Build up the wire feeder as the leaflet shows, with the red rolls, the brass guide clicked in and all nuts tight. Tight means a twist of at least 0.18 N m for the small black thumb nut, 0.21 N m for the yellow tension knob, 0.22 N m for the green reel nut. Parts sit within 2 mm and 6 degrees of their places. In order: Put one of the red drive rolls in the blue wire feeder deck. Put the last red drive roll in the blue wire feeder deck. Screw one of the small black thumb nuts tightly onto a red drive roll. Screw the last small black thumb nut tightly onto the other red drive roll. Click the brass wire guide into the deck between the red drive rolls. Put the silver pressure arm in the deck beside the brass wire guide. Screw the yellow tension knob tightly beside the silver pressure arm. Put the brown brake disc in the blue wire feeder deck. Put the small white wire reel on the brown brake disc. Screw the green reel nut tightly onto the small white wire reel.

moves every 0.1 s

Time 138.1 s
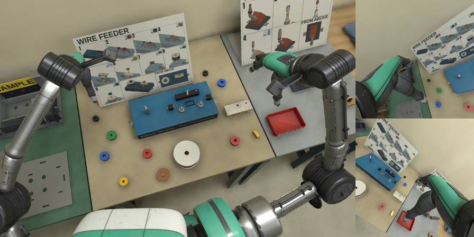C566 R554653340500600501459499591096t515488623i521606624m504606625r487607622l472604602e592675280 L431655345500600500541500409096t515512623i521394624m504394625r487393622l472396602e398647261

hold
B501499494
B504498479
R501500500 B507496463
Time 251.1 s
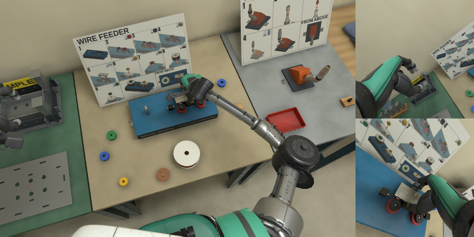C566 R503728376500600501473499596038t516519624i524571626m506571625r490543556l478542551e573674295 L397638315493593536519537409043t515482624i524424626m506424626r490460566l478461560e357649222

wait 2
Rt502521496i499489498m500489497
Rt500502500i500499500m500499500
Rt500499500i500501500m500501500
R501497499t500499500i500501500m500501500
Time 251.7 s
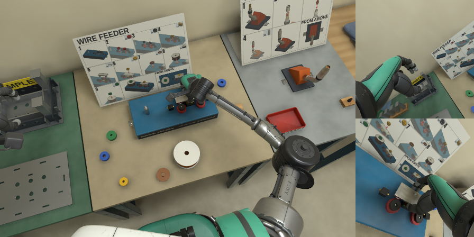C566 R504727376500600501473499596041t516517625i524573626m506573626r490543556l478542551e573674295 L397638315493593536519537409043t515482624i524424626m506424626r490460566l478461560e357649222

R500487499t500499500i500502500m500501500
R499474498t500498500i500502500m500502500
R493458491500499500500t500494499i500507499m500507499r500499502l500499501
R487448482500497500500t499493500i499508500m500509500r500498506l501498505
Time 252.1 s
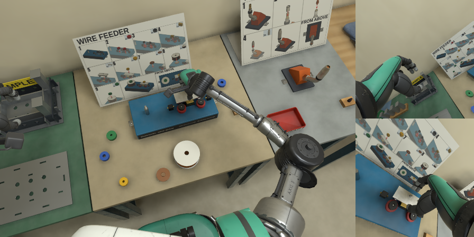C566 R502714374499600501472499596050t516513624i524578626m506578625r490542557l478541551e574671295 L397638315493593536519537409043t515482624i524424626m506424626r490460566l478461560e357649222

R476452469500496500500t499495500r500499504l500499504
R468464458499496499500t500498500m500503500r500497504l501498504
R462479451499495499500r500498504l500499504e493495506
R459491447499494500500t500501500e491498506
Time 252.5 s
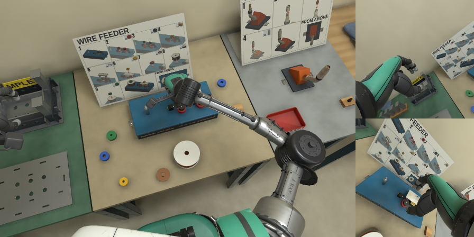C566 R488702356500600501466499594058t515510624i523583626m506583625r490539563l479539557e573668296 L397638315493593536519537409043t515482624i524424626m506424626r490460566l478461560e357649222

R458498445499494500500l500500503
R458500445499494500500r500500502
R458500445499494500500
R458500445500494500500r500501501
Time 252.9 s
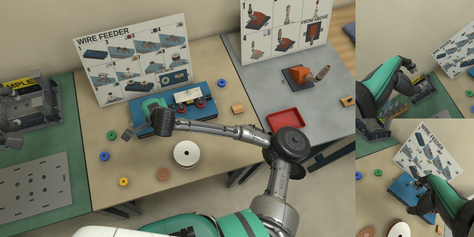C566 R473701336500600500459500591057t515511624i523583626m506583625r490539565l478539559e566670300 L397638315493593536519537409043t515482624i524424626m506424626r490460566l478461560e357648222

R458500446500494500500r500501501e465505513
R458500447499494500500
R459503447499494500500
R460509447500494500500
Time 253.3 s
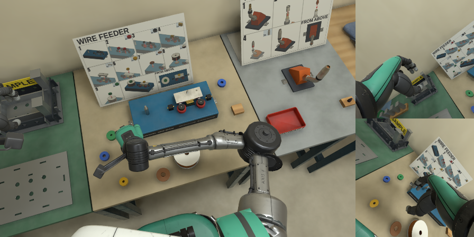C566 R453703310500600500450500587057t515511624i523583626m506583625r490540566l478539559e550673305 L397638315493593536519537409043t515482624i524424626m506424626r490460566l478461560e357649222

R464523452500494500500
R470537460500495500500e467517496
R480551473500496500500e482520493
R488558484e494523490
